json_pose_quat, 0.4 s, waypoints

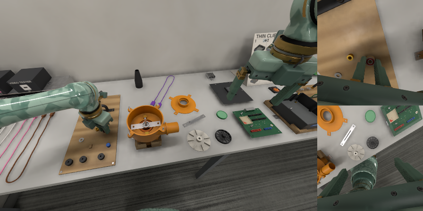R 419 -267 1057, 0 0 -100, -17 -98 0, 110. L 449 237 834, 0 1 -100, -40 -92 -1, 21. Base. Head 0 48. Camera 179 0 1290, 67 0 -74, 0 -100 0
{"right": {"position": [0.419, -0.267, 1.057], "rotation": [0.002, 0.996, -0.087, -0.002], "gripper": 0.110}, "left": {"position": [0.449, 0.237, 0.834], "rotation": [0.003, -0.979, 0.203, 0.001], "gripper": 0.021}, "base": [0.000, 0.000, 0.000], "head": [-0.001, 0.836]}

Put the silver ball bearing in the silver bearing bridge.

{"left": {"position": [0.448, 0.208, 0.917], "rotation": [0.002, -0.976, 0.216, 0.004], "gripper": 0.000}}
